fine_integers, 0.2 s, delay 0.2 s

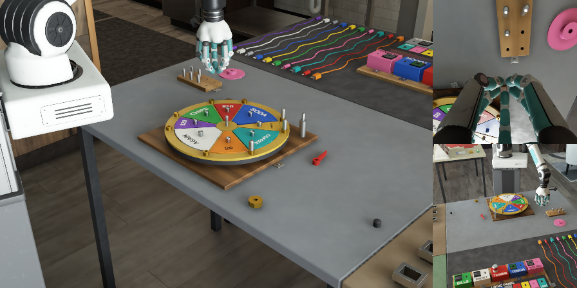R 587 329 96, 1 0 -100, 76 -64 1, 18, tips 0 -17 146, 16 -5 147, 10 14 147, -10 14 147, -16 -5 147. Base. Camera -55 -1105 725, 35 79 -50, 91 -42 -2
58746,32931,9596,28425,13218,45,1779,0,-1687,14622,1589,-491,14669,958,1387,14681,-987,1380,14668,-1580,-508,14651,0,0,0

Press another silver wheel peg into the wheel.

57118,41510,6563,28370,13504,-6,1787,0,-1696,14623,1580,-476,14671,942,1383,14683,-986,1402,14583,-1630,-516,14569,5,-8,1
